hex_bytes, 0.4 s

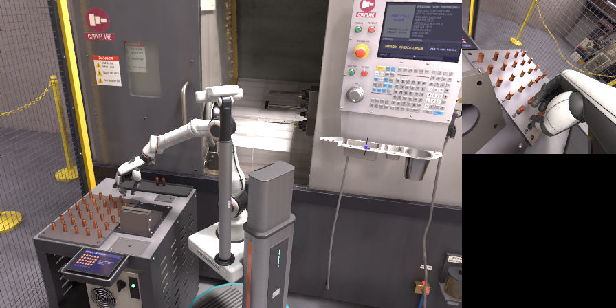R -517 917 1609, -9 100 -2, -98 -9 -15, 18, tips 21 47 177, 34 86 178, 9 86 178, -14 57 90, -31 56 80. Base. Camera 1863, 0 40 92, 100 -1 0

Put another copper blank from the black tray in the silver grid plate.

59F69A7DE8147AAB4FDD28008008008008008008008008008017FC81280280481C800800800
